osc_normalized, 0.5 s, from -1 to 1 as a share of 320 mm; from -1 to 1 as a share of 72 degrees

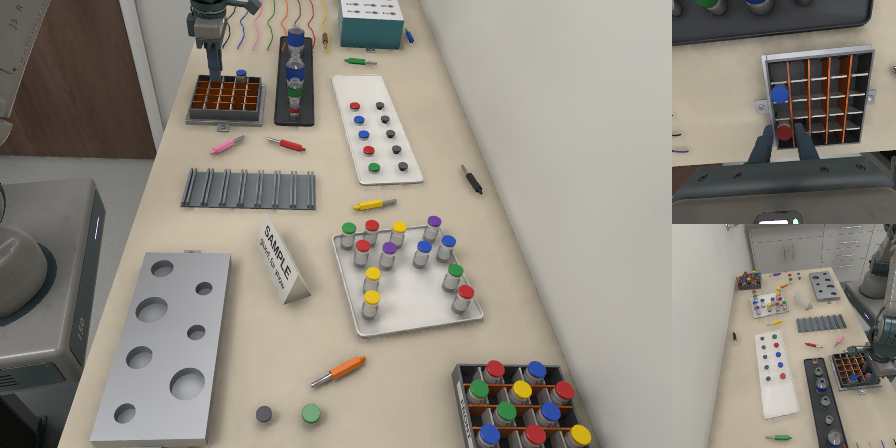R 398 482 53, -1 0 -100, -18 -98 0, 30. Camera 403 -495 587, 20 66 -72, 97 -22 7

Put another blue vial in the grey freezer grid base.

[0.133, -0.263, 0.091, 0.000, 0.000, 0.000, 0.45]
